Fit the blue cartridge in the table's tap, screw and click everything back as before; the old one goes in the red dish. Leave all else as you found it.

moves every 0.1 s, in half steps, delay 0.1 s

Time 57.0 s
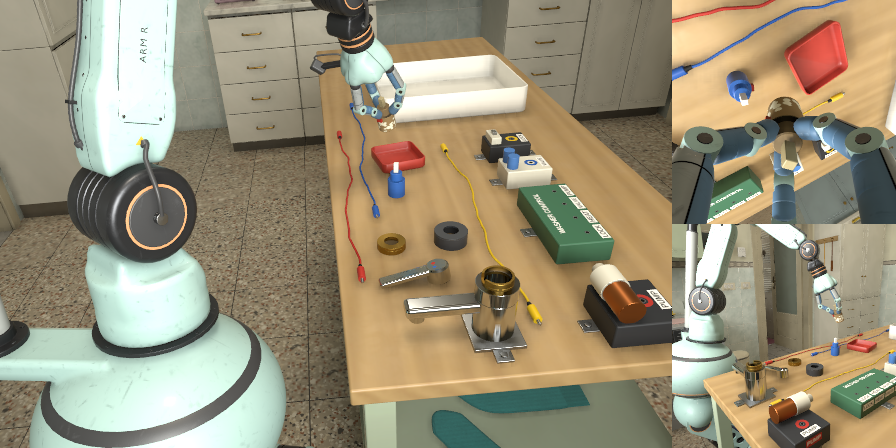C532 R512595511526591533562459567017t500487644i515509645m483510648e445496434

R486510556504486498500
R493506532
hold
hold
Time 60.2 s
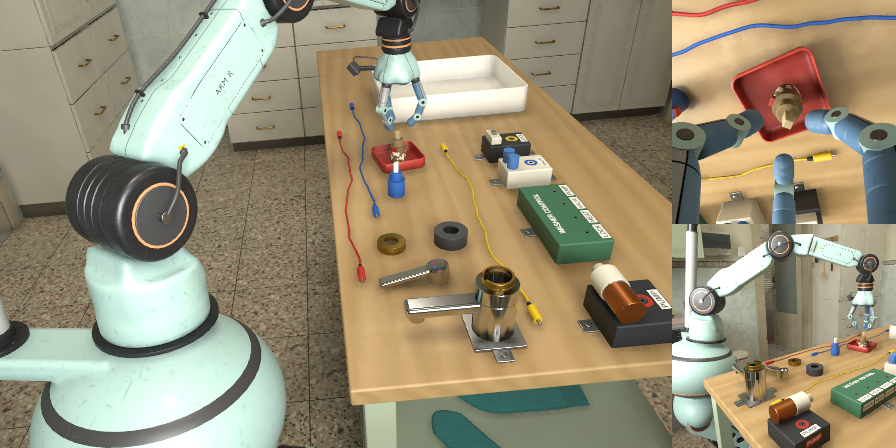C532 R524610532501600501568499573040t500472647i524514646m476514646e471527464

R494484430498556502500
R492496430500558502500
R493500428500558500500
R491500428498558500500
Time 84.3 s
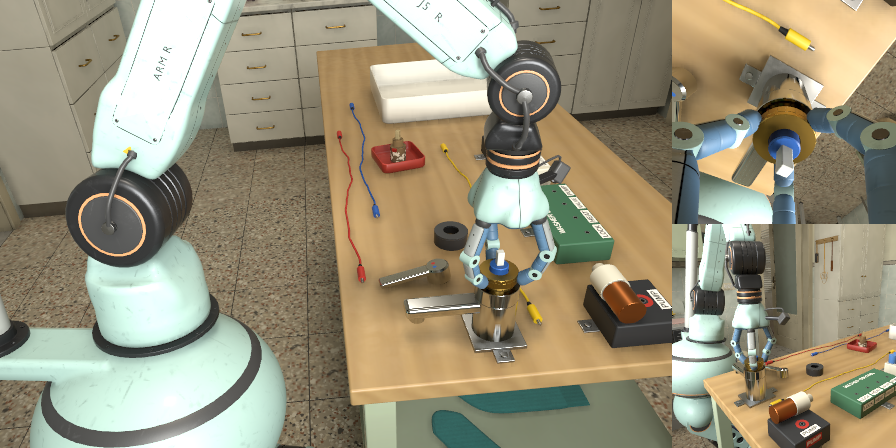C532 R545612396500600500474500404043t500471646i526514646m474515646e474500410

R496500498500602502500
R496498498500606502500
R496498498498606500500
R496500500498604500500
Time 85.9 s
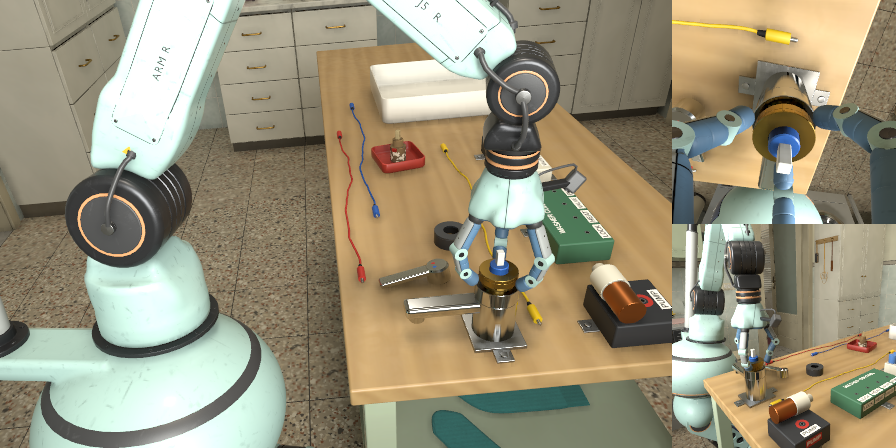C532 R544611396500600500502500400054t500465646i530517647m469517647e474500410

R500500498502398500500
R500500498500394500500
R500500500500394500500
R500500502500398500500
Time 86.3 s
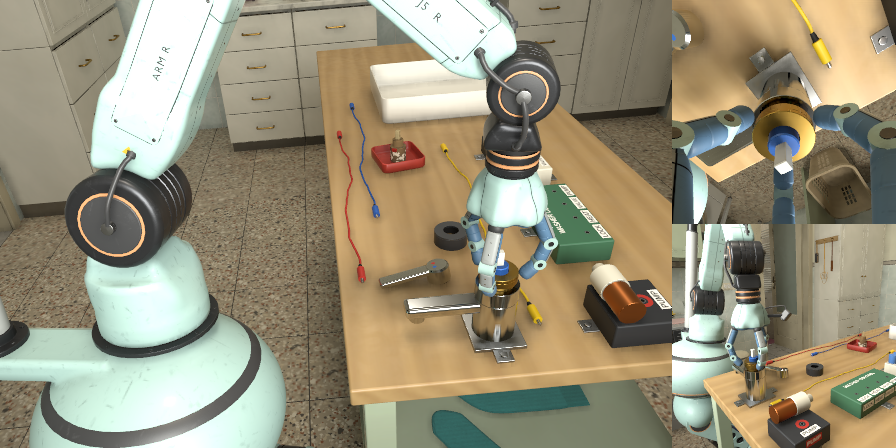C532 R544612396500600500572500431055t500465646i530517647m469517647e474500410

R500500500500398500500
R500500500502394500500
R500500500502396500500
R500500500500398500500
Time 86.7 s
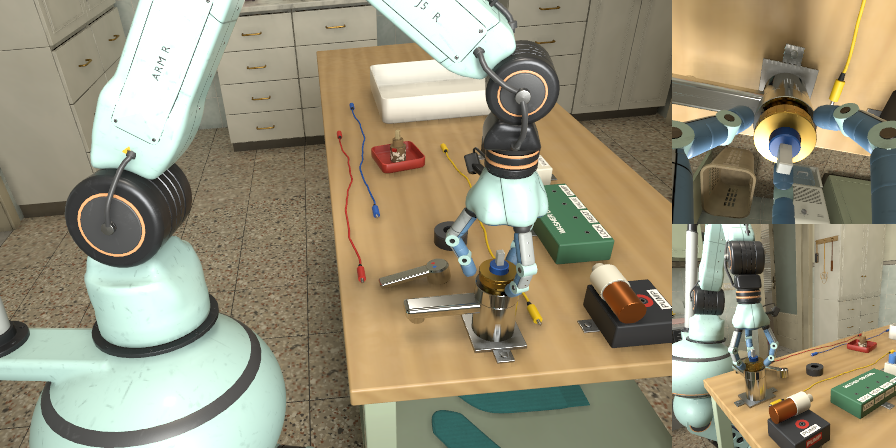C532 R544611396500600500600500493055t500465646i530517647m469517647e474500410

R500500500500396500500
R500500500500396500500
R500500500500396500500
R500500500500396500500
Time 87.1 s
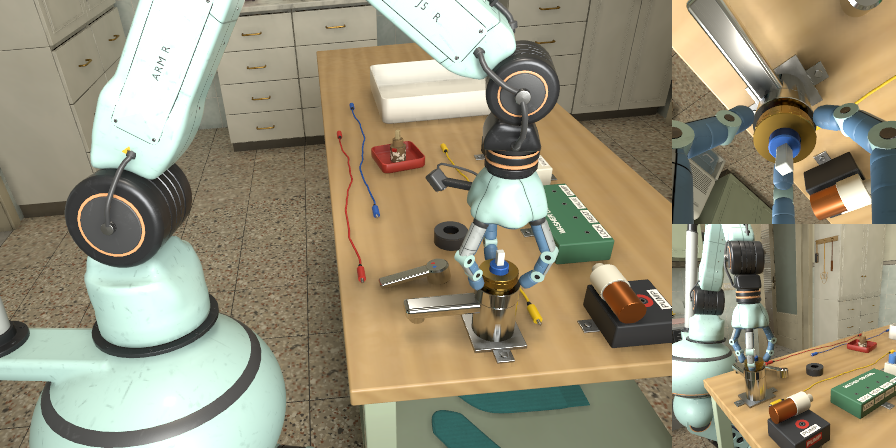C532 R544612396500600500576500565055t500465646i530517647m469517647e474500410

R500500500500394500500t500504501i496498500m505498500
R500500500500394500500
R500500500502404500500t500505500i496498500m505497500
R500500500500442500500t500506500i496498500m501500500
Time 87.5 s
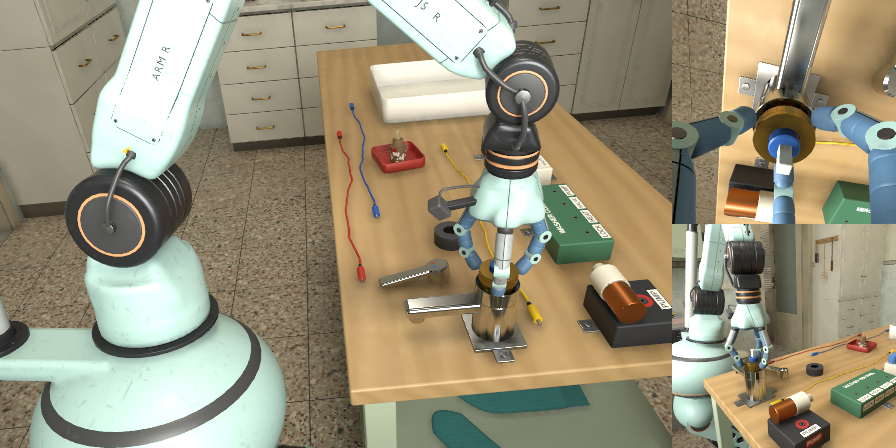C532 R544612396500600500498500600048t500468647i527516647m472516647e474500410

R500500500500478500500t500502499i499499499m503499499
Rt500509497i488493496m514493495
Rt500517493i479487490m524487489
R500500500500508500500t500522491i473484486m530484485
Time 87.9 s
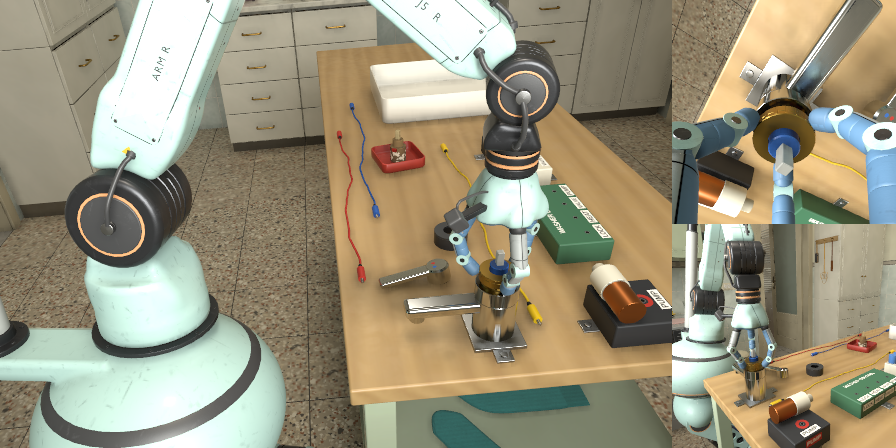C532 R544612396500600500489500599044t500470647i526515646m473515647e474500410

R500500500500544500500m529485485
R500500500500584500500t500521491i473486486m528485485
R498500500500600500500
R498500500498604500500i472487486
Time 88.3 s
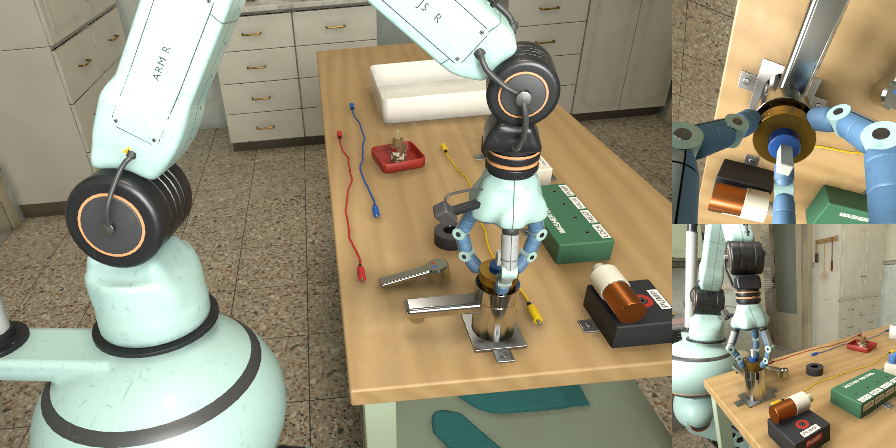C532 R544612396500600500531500595043t500471646i526514646m474515646e474500410

R500500500498606500500
R500498500500606500500
R500498500500604500500
R500500500500604500500
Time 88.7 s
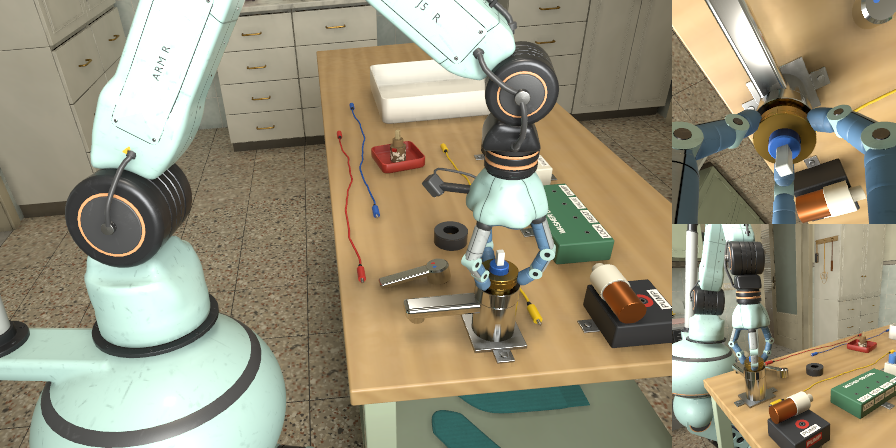C532 R544612396500600500594500535043t500471646i526514646m474515646e474500410

R500500500500604500500
R500498500500606500500
R500500498500604500500
R500500498500604502500
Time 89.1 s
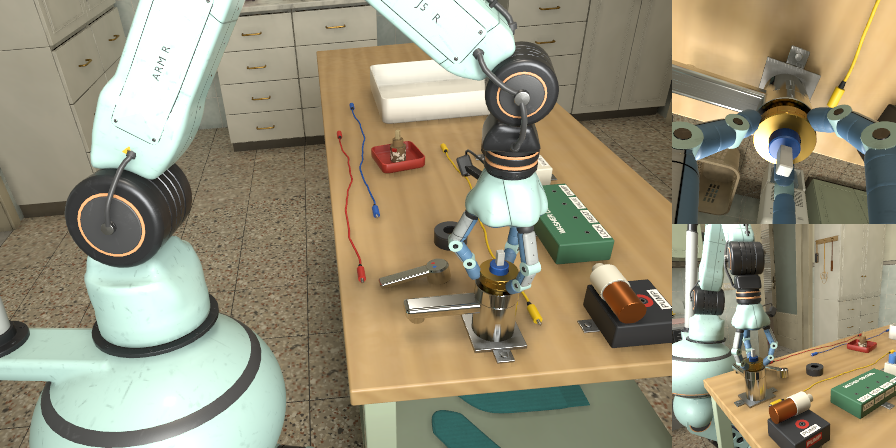C532 R544612396501600500591500458043t500471646i526514646m474515646e474500410

R500498498500604502500i472488486
R500500498498604500500
R500500498498606500500
R500498498500602500500
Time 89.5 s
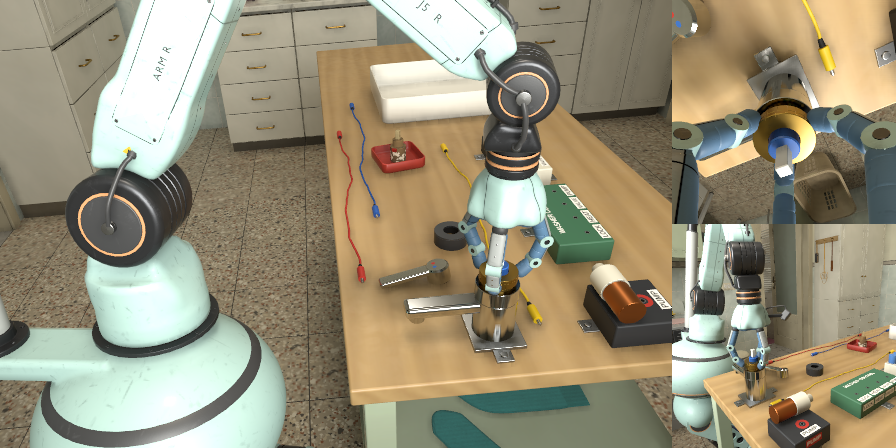C532 R544612396500600500533500406043t500471646i526514646m474515646e474500410

R498500498500604500500
R498500498500604500500i471488486
R498498498500604502500
R498500498500604502500
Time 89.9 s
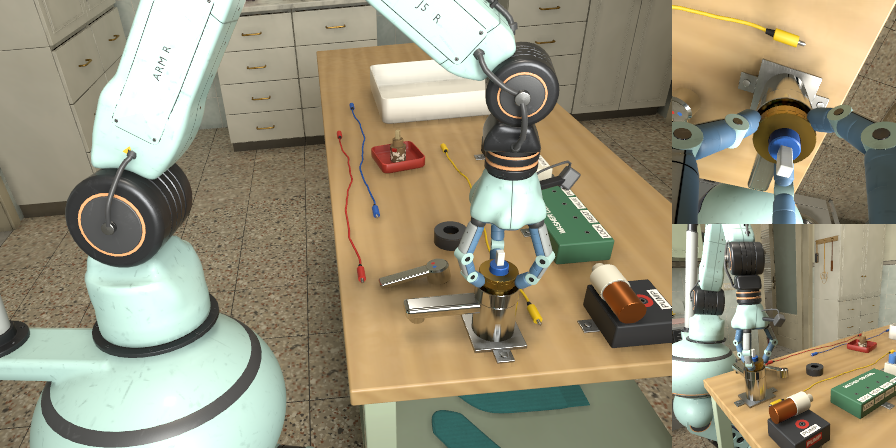C532 R544612396500600500456500410043t500471646i526514646m474515646e474500410

R498500498498604500500
R498498498498604500500
R498500500500604502500
R498500500500598502500t500516494i478491490m521489490
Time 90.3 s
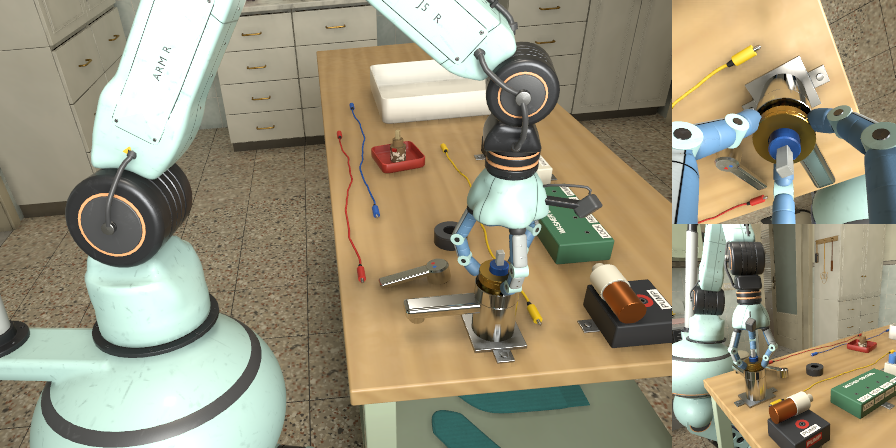C532 R544612396500600500405500469043t500471646i526515646m474515646e474500410

R498498500500558500500t500505499i492497498m508496498
R498500500500510500500t500499500i501500500m499500500
R498500500500456500500t500497500i503501500m498501500
R498500500500416500500t500496500i504502500m497502500
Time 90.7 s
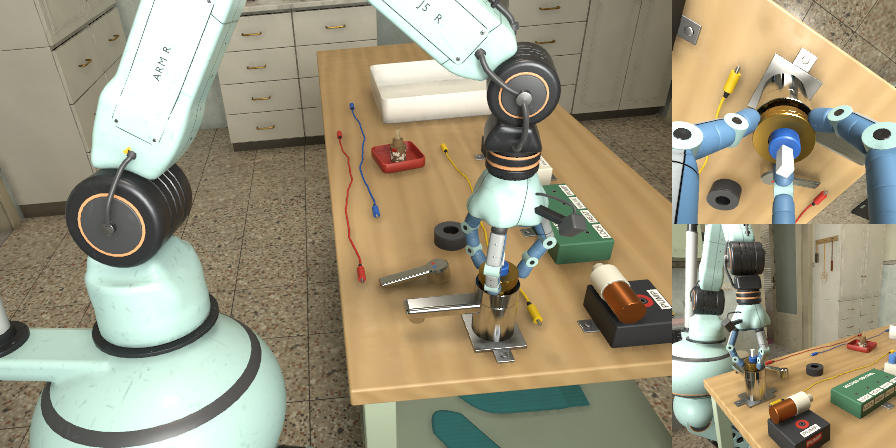C532 R544612396500600500401500487046t500469647i527515646m472515647e474500410

R498500500500398500500
R500500500502394500500
R500500500502396500500m499501500
R500500500500398500500t500499500
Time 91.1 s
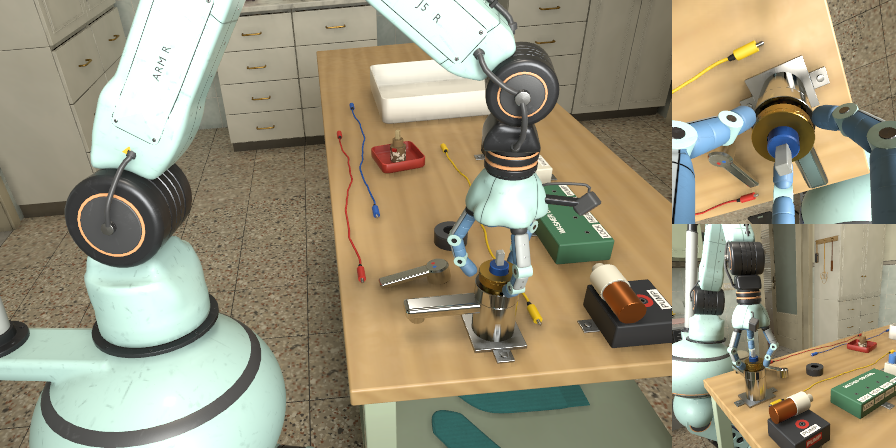C532 R544612396500600500437500423053t500466647i530517646m470517647e474500410

R500500500500394500500i500501500
R500500500500394500500m500501500
R500500500502396500500
R500500500502398500500
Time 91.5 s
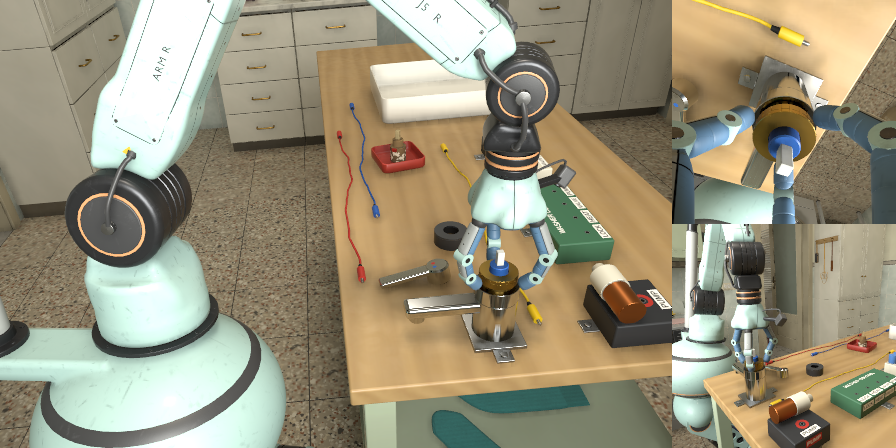C532 R544612396500600500522500402054t500465647i530518646m470518647e474500410

R500500500500398500500
R500500500500398500500
R500500500500396500500
R500500500502394500500
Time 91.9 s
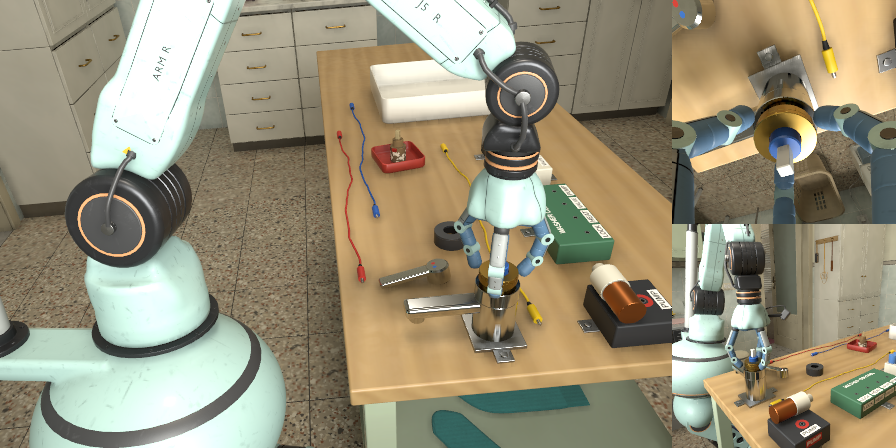C532 R544612396500600500578500438054t500465647i530518646m470518647e474500410

R500500500502394500500
R502500500500398500500
R500500500500398500500
R500500500500396500500
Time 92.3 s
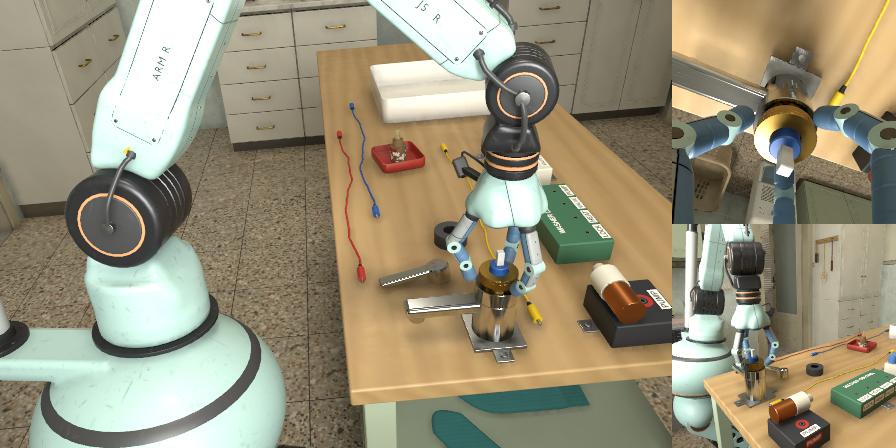C532 R544612396500600500597500523054t500465647i530518646m470518647e474500410

R500500500500398500500
R500500500500396500500
R500500500502394500500
R500500500502396500500t500505500i496497500m505497500
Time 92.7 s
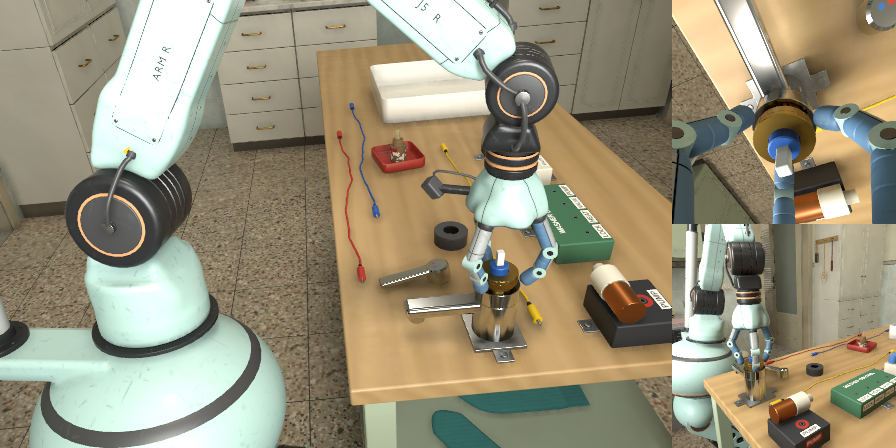C532 R544612396500600500560500580054t500465647i530518646m470518647e474500410

R500500500500398500500
R500500500500406500500t500505500i496497500m505497500
R500500500500440500500i496498500m500500499
Rt500505499i495497499m506497498
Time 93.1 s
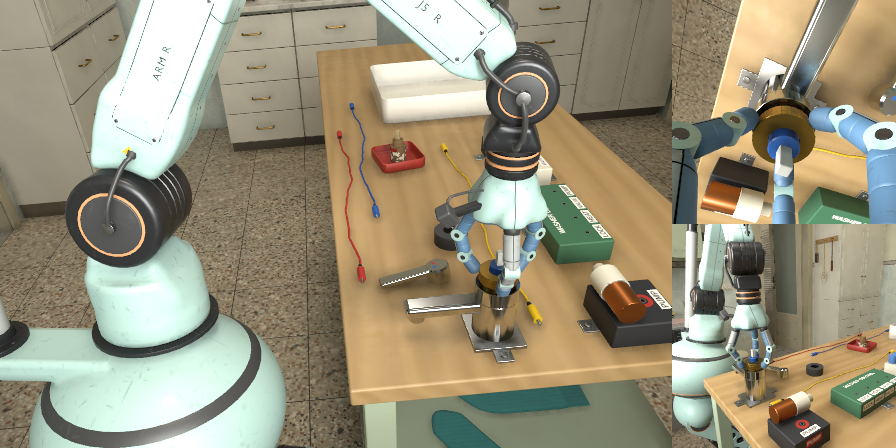C532 R544612396500600500490500600047t500469647i527516647m472516647e474500410

Rt500513495i485491493m517491493
R500500500500500500500t500520491i476486487m527485487
Rt500522490i473484485m529484485
R500498500500508500500t500525489i470483483m533482482
R500498500500542500500t500529485i464480476m538479475
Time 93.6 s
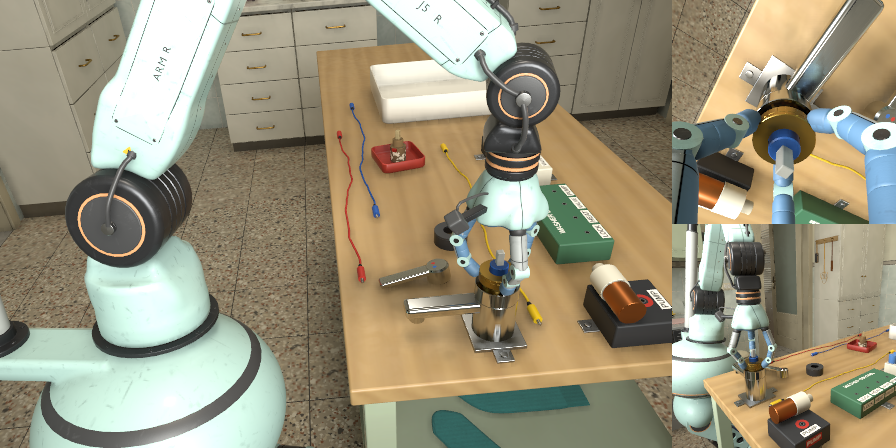C532 R544612396500600500491500600043t500471646i526514646m474515646e474500410

R500498500500580500500t500530485m538479475
R500498500500598500500i463480475
R500498502498600500500
R500498502498602500500
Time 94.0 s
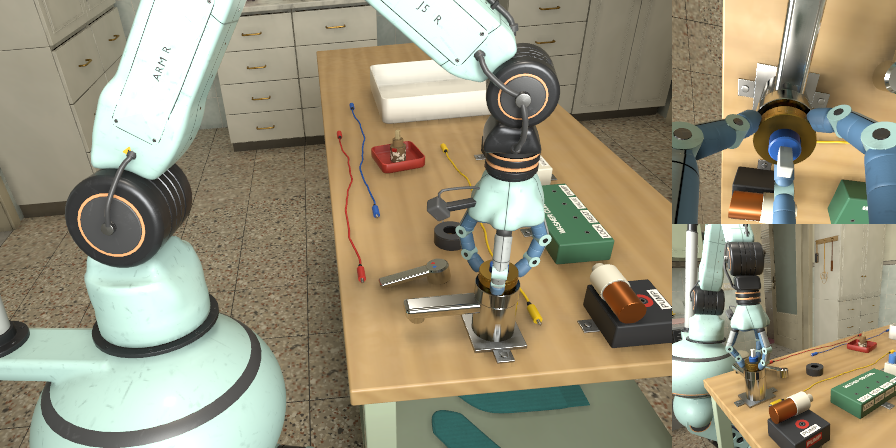C532 R544612396500600500547500588042t500472646i526514646m474515646e474500410

R500498500500600500500
R500498500500600500500
R500498500500602500500
R500498500500602500500
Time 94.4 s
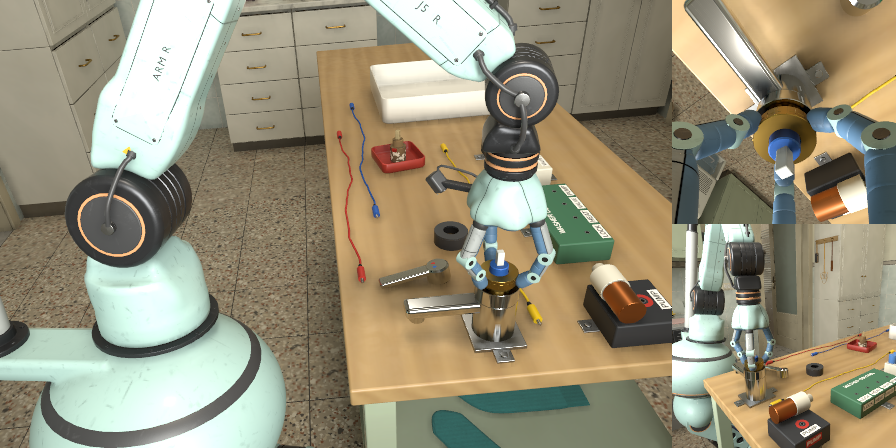C532 R544612396500600500595500531042t500472646i526514646m474515646e474500410

R500498500500602500500i462481475
R500498500500602500500
R500498498500602500500
R500498498500600502500
